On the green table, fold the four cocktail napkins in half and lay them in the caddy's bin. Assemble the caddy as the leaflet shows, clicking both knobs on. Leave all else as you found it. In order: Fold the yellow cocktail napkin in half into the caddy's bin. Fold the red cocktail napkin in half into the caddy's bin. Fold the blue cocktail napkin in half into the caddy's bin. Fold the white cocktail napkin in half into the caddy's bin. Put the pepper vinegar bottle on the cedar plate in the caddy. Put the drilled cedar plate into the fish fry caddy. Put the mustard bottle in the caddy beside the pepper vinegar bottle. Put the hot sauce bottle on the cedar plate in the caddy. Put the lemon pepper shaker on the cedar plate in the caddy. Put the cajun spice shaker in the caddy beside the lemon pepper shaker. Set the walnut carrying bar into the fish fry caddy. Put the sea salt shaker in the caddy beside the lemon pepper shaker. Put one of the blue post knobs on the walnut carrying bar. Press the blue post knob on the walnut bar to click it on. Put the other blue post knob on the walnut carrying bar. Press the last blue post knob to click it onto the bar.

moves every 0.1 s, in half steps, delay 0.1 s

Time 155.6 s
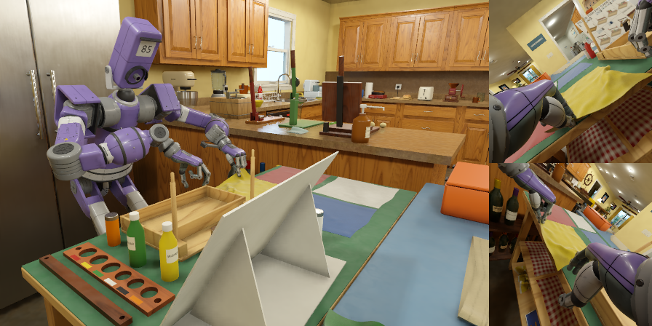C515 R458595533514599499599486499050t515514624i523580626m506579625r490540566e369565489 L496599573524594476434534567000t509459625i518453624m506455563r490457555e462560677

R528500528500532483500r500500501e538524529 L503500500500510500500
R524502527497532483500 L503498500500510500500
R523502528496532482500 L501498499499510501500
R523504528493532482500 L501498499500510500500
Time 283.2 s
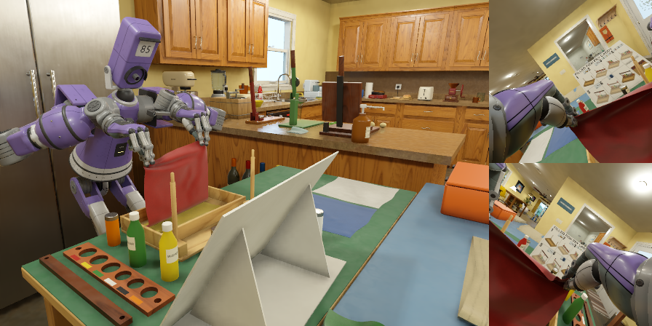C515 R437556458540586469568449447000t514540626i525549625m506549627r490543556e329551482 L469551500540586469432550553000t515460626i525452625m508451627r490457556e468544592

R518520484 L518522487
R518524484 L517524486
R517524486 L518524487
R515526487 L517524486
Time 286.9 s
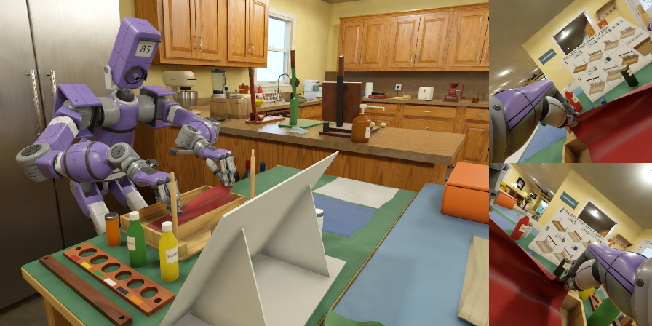C515 R456585443540586469568450447000t514540626i525549625m506549627r490543556e346564485 L488579485539587470432550553000t515460626i525452625m508451627r490457556e463555588

R493504504 L490502507
R492504506 L489504509
R492504506 L489504511
R490506507 L487506513
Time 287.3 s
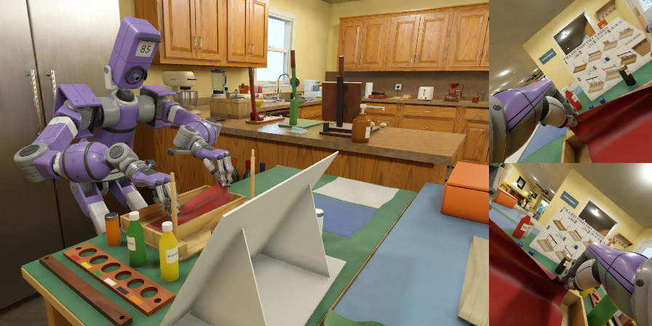C515 R455586444539587469569450447000t514540626i525549625m506549627r490543556e345564485 L486580487539587470432550553000t515460626i525452625m508451627r490457556e464556589

R489506509501500501500 L486506511
R487508510503500503500 L485506513
R487506510503500503500 L482508516501500501500
R486508511503500503500 L480510517501500504500
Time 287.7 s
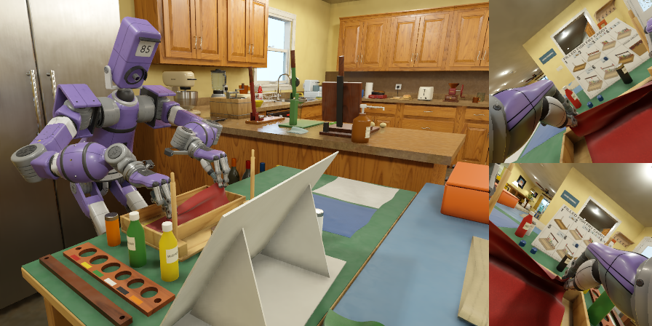C515 R452587446538588471569452446000t514540626i525549625m506549627r490543556e342564485 L483581489539587470431549554000t515460626i525452625m508451627r490457556e465558591

R485508510503500503500 L480510517501500504500e506502508
R483510511504500504500 L479512516503500503500
R483512511 L479512516503500503500
R486512511503500506500 L479514516504500504500
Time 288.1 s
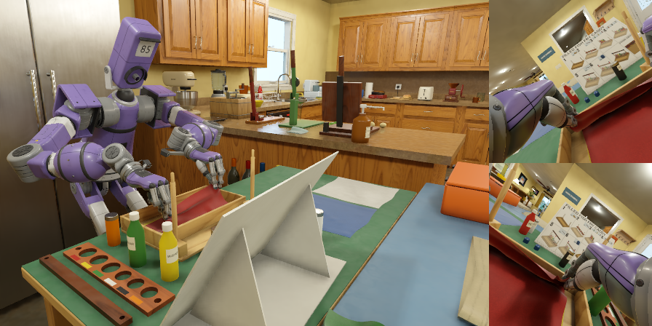C515 R449589449536589473570455445000t514540626i525549625m506549627r490543556e339564485 L478584493537588471430547554000t515460626i525452625m508451627r490457556e466559593

R486512511503500506500 L482518516504500504500
R486514511503500506500 L482520516504500504500
R487516510506500506500 L483518514504500504500
R489512509506500506500 L485518513504500507500
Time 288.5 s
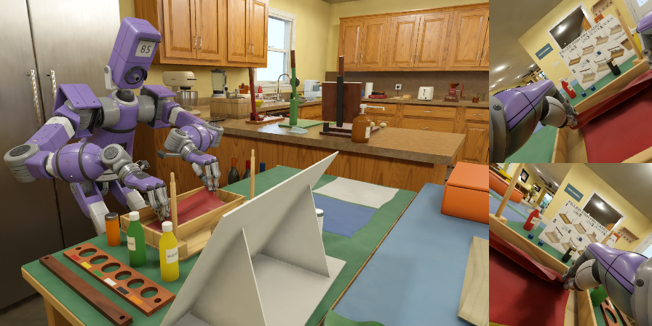C515 R446592451533591475572459444000t514540626i525549625m506549627r490543556e337564485 L474587496534590473429543555000t515460626i525452625m508451627r490457556e465562594

R490506507504500507500 L486518511504500507500
R490504507503500506500 L487514510506500506500
R492502506504500504500 L489508509506500506500
R493502504504500504500 L490504507506500506500
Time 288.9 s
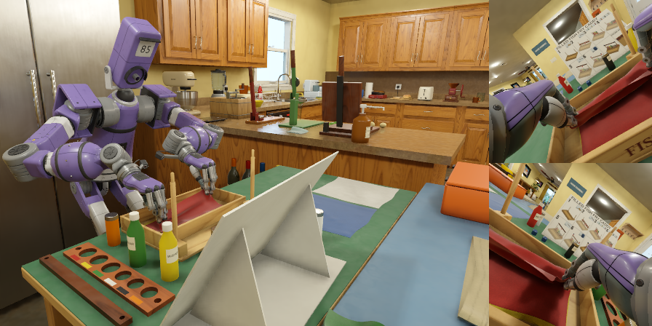C515 R444593453529593478573463443000t514540626i525549625m506549627r490543556e336563485 L471591498530592476427538557000t515460626i525452625m508451627r490457556e465563595

R494500503503500506500 L493504507504500504500
L494502506504500504500
R497500503503500503500 L494502506503500506500
R496500501 L494500503e503492500
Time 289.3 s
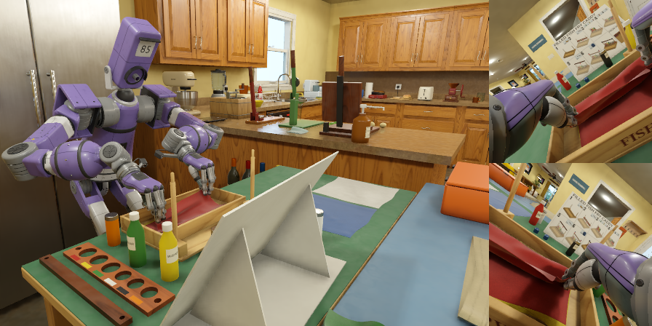C515 R443593454527594480574466442000t514540626i525549625m506549627r490543556e336563484 L470591499527594479426534558000t515460626i525452625m508451627r490457556e465563595

R496500501503500503500 L496500504503500503500
hold
hold
hold
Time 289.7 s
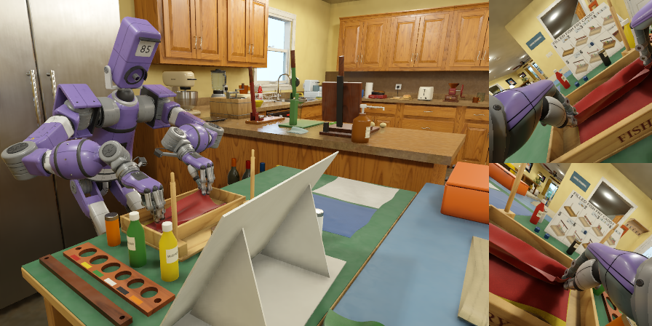C515 R442593454526595481575468442000t514540626i525549625m506549627r490543556e336562484 L469591500526595480425533558000t515460626i525452625m508451627r490457556e466562595

hold
R499500501
R496500504 L500502500
R490500507499502501500
R487498510 L500504500501500501500
R487498510
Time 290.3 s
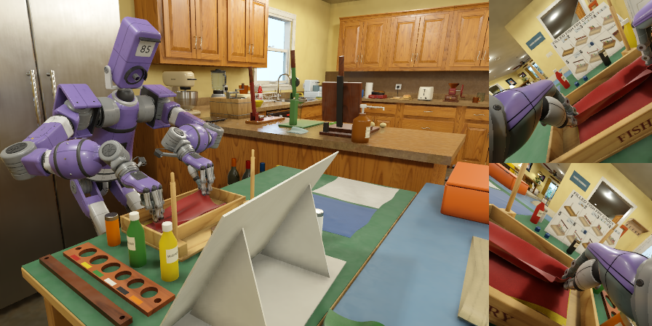C515 R441593455525595480574468441000t514540626i525549625m506549627r490543556e335562484 L469592500525595480425532558000t515460626i525452625m508451627r490457556e466562595

R487500510 L497504500501500501500
R490502507
R493500507501500501500
hold
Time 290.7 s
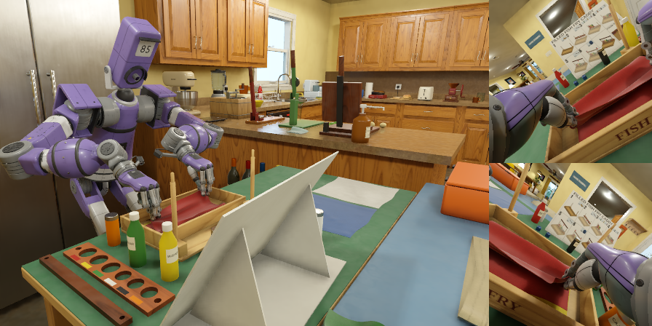C515 R439593457525595480574469441000t514540626i525549625m506549627r490543556e333562484 L469592500525595481425531558000t515460626i525452625m508451627r490457556e465562595

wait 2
Lm498508495
Rt502510497i498498499m500498497r500499502 Lt501491496i498501499m498502497r500501502
Rt501497499i500509501m500510499r500499505 Lt501504498i499490501m499490499r500503506
Rt501487499i500515501m500516500r500496507 Lt500513499i499487500m499484500r500502506
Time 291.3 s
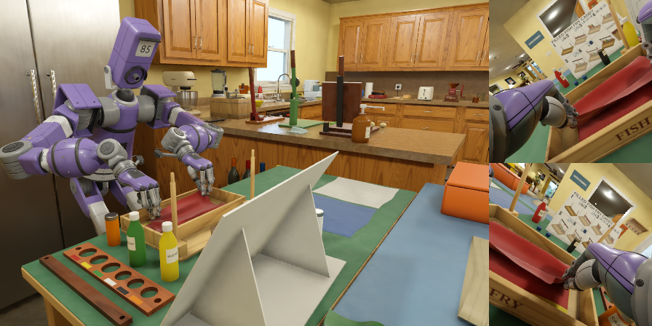C515 R438593457524595481575469441000t515541625i524552626m507553626r490542558e333562484 L469592500525595481425531558000t514460625i524450626m506449626r490458558e465562595

Rt501485499i500516501m500516499r500498507 Lt501514499i500482499m500483499r500503507
Rt500488499i499512499m500510499r500499506 Lr500501506
Ri499505499 Li500493500m500496499r500500504
Lt500501500
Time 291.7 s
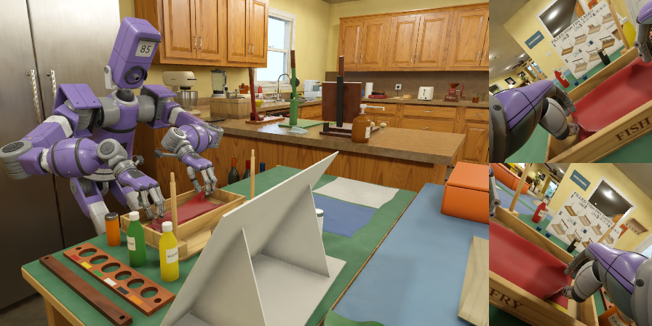C515 R438593457524595481575469441026t515526624i524568626m506568625r490540566e333562484 L469592500525595481425531558026t515474624i524433625m506432625r490460566e465562595

hold
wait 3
R494500497 L503500506500500503500
R489500494 L506500508
R484498493501498501500 L507500513501500501500
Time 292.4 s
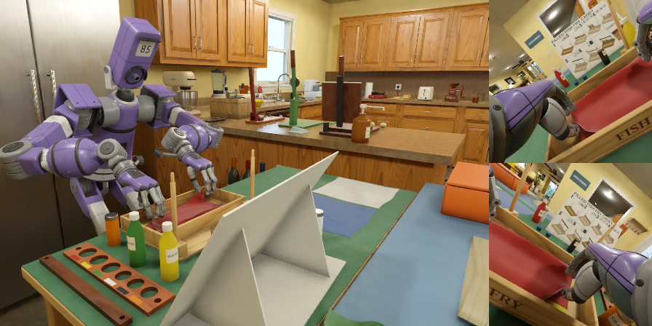C515 R438593457524595481575469441027t515526624i524568625m506568625r490540566e332561484 L469592501524595481425531558026t515474624i524433625m506433625r490460566e466562596

R483496492 L506498514501500501500
R480492492 L506494520501500501500
R477490495500500503500 L507490521501500501500
R479482496 L504484518
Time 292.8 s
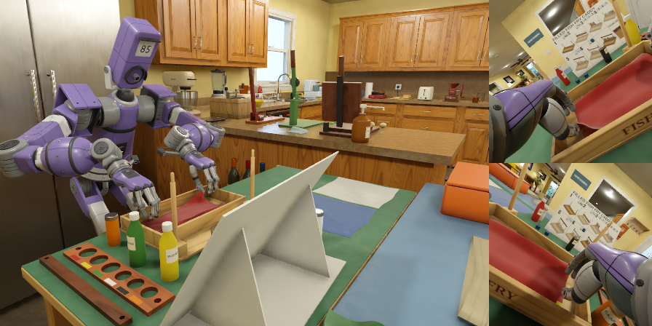C515 R434592455524595481575470442027t515526624i524568625m506568625r490540566e328559484 L470591504523596482425529559026t515474624i524433625m506433625r490460566e468562599

R484476496501500501500 L503478511501500501500
R491474497503500503500e494478494 L501476504
R497474500 L501476501503500503500
R500476500503500503500 L501478499
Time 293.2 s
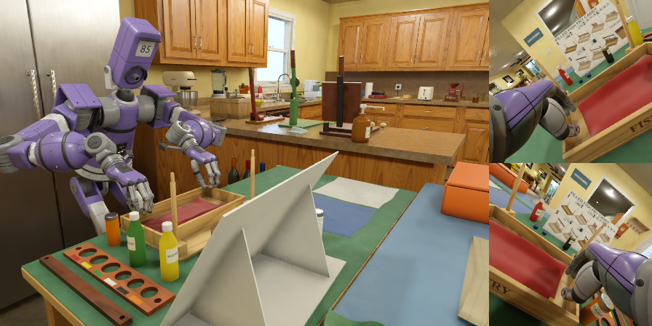C515 R431587455522596482576472441027t515526624i524568625m506568625r490540566e327555483 L471587506522596483424528559026t515474624i524433625m506433625r490460566e469560599

R501478499 L501478499501500504500
R501482499501500501500 L501484499
R501484499501500501500 L501486499501500501500
R500492500 L501492499
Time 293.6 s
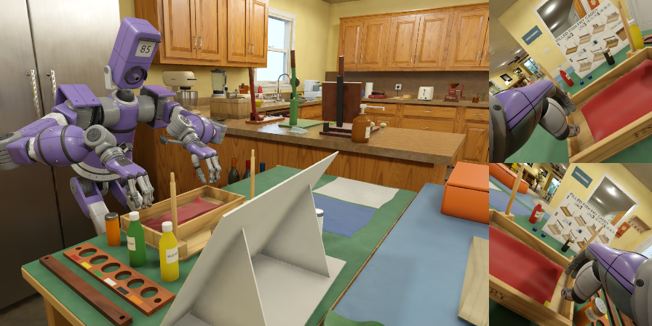C515 R431583455521596484576473441027t515526624i524568625m506568625r490540566e328554483 L471583506520597484424526559026t515474624i524433625m506433625r490460566e469558598

hold
hold
R500500500
Rt500502500i500497500m500498500 L500500497t500497500i500502500m500502500
R510500499499500499500t500504500i500495500m500495500 L501500490499500499500t500495500i500504500m500504500
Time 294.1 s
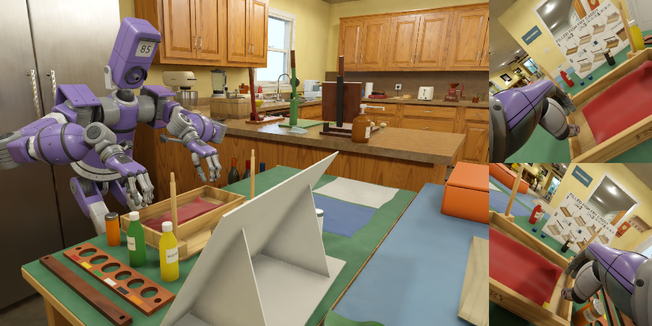C515 R431582455521597484576474441026t515526624i524567626m506567625r490540566e328554483 L471582506520597484424526559025t515473624i524433625m506433625r490460566e469558598

R520500497496500496500i500495500 L504502482496500496500i500504500m500504500e496494490
R530502496494500494500t500504500i500495500m500495500 L507504473496500493500t500496500i500504500m500504500
R537504494494500492500t500503500i500495500m500495500 L511504466494500492500t500497500i500504500m500504500
R544508493493500490500t500503500i500494500m500495500 L511508460491500489500t500497500i500504500m500504500
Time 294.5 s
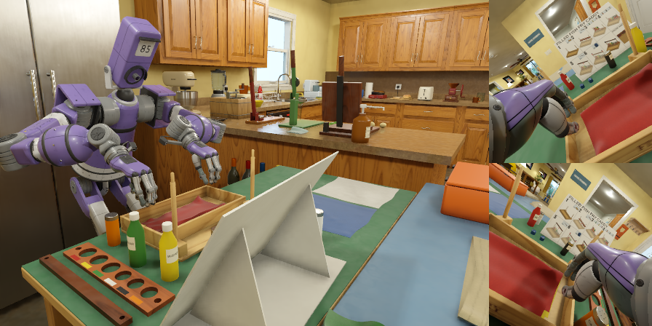C515 R437583454524595481575469442015t515531624i524561626m506561625r490540566e332556483 L473583500524595481425530559014t515468624i524438625m506438625r490460566e467557595

R547508493491500489500t500503500i500494500m500495500 L514510457490500487500t500496500i500505500m500504500
R547514493493500490500t500503500i500494500m500495500 L514516457491500489500t500496500i500505500m500504500
R544520493494500492500t500503500i500494500m500495500 L517522460493500493500t500496500i500505500m500504500
R538528493494500494500t500503500i500495499m500495500 L517528466496500496500t500496500i500505500m500505500
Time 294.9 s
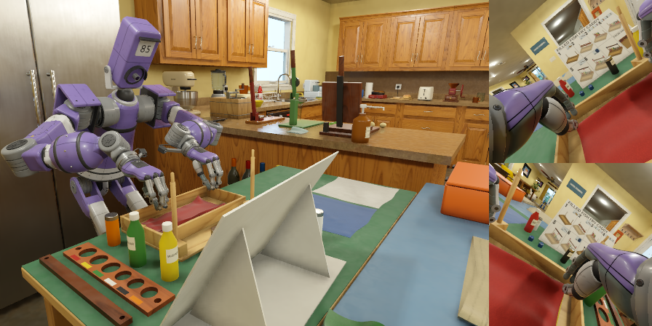C515 R447585452530592477573462443005t515534624i524554626m506555625r490540566e339561484 L476586492531592476427539557005t515463624i524444625m506443625r490460566e464559590

R531528494496500496500t500504500m500495500 L515528473496500496500t500496500i500505500m500505500
R523526497496500496500i500498500m500497500 L510526482t500496500i500504500m500505500
R516522498t499504500 L506520486497500497500t500496500i500503500
R508512500t499504500 L504512493t500498499i499502499
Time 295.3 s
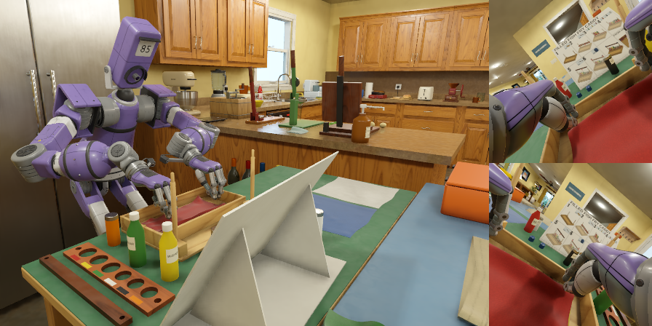C515 R452591451533591474572458445000t515538624i524551626m506550625r490540566e343565485 L479591487533591474428541556000t516459624i524448626m506449625r490460566e461561588

Rt500504500 Lt500493497i499505498m500503498r500500498
R500500500t500502500 Lt501488496i498506498m499506497r500500497
Rt501504499i499497499m500497499r500500499 Lt500496499i500502499m500502499r500500497
Rt501508497i499496498m499495498r500500497 Lr500500497
